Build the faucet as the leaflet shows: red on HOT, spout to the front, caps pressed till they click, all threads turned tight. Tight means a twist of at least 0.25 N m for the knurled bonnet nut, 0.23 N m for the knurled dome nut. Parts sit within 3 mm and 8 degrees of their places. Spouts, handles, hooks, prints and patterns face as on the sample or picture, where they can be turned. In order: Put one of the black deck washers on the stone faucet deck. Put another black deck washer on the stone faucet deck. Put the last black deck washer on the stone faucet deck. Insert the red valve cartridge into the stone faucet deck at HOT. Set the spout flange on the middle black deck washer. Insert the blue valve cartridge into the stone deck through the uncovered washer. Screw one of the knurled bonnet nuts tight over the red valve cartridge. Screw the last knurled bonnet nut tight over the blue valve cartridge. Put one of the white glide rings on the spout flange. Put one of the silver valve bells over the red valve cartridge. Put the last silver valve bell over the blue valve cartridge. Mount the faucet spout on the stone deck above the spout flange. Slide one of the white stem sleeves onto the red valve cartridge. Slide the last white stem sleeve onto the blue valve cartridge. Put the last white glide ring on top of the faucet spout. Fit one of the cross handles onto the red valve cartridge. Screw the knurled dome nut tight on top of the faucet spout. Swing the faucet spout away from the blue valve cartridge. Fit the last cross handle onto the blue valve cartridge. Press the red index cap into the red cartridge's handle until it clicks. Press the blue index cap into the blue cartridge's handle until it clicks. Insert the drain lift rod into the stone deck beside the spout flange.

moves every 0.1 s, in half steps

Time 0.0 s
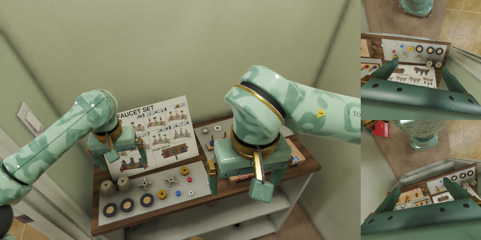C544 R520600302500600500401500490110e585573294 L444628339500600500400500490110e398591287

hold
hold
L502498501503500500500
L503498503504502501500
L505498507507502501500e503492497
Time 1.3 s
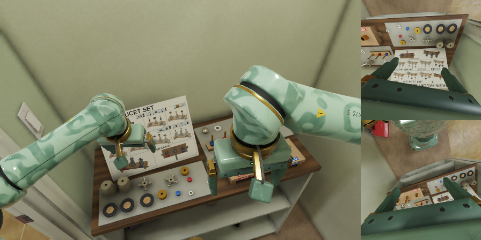C544 R519600302500600499401500490110e585573294 L451625351500594534400497506110e399585283

L526476541539526507500e503478484
L530468542543530508500e503478481
R501500498 L537462540546536511500e501478480
L542454537548542512500e501476477
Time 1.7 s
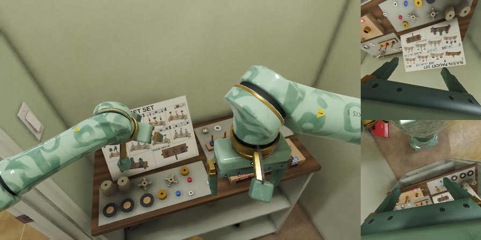C544 R520600302500600499401500490110e585573293 L458618360505579561405484528110e400580280

L549448532551548515500e501474474
L554446526554552517500e500478476
L561444521557554517500e497486482
L563446515555554516500e494496489
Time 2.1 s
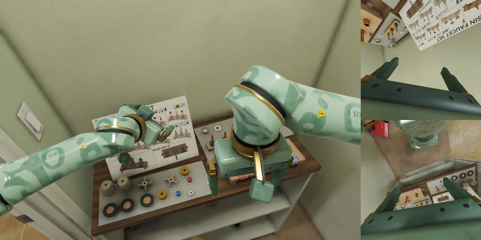C544 R520600302500600499401500490110e585573294 L468609365521556580422461548110e401575275

L562450508552554511500e488504495
L561458500547552507500e484510500
L560466486544552507500e485516505
L560478473542556510500e482522508
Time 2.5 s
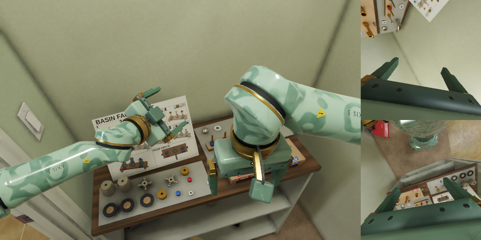C544 R520600302500600499401500490110e585573294 L484599365554527580451434556110e398576275

L559492456538560514500e482522508
L554508441535560517500e481522507
L549524429533562520500
L541540419532564528500
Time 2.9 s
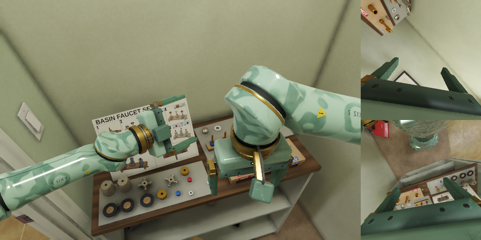C544 R520600302500600500401500490110e585573293 L494601354579519558482417552110e395580276

L530546417533566532500e486520507
L520544416541568535500e489520509
L510538424550568540500e494520513
L501532435560568541500e500518516
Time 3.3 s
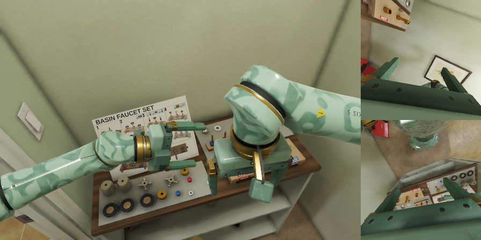C544 R520600302500600499401500490110e585573293 L499610336592531522527406522110e393584278

L486536448563568544500e504512514
L473540461561566545500e505512515
L459544475557562544500e505512515
L447546488551558545500e505514515
